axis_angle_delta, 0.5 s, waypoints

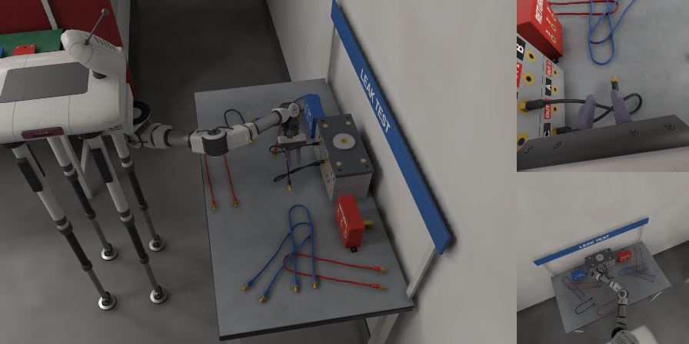R 855 -159 110, -1 -65 -76, -100 1 0, 29. Base. Camera 518 -1439 1621, 9 64 -76, 99 -16 -2

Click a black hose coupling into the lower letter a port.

position: -1.0 -2.1 -5.0; rotation: 0.03 0.00 -1.00 11.7
base: 0.0 0.0 0.0
